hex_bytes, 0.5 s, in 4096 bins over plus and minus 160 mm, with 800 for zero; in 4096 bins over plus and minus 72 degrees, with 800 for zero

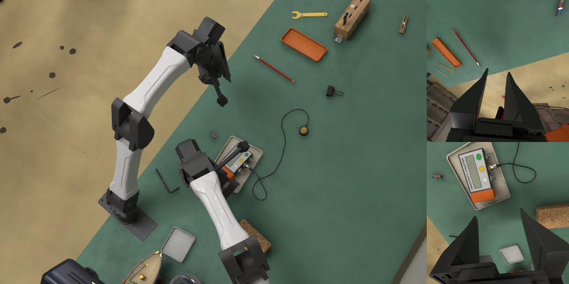R -144 1442 515, 9 98 15, 73 4 -69, 75. L -143 1400 791, 24 93 27, -95 29 -12, 33. Camera 1568, -11 91 39, 99 12 0

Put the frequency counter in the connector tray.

done
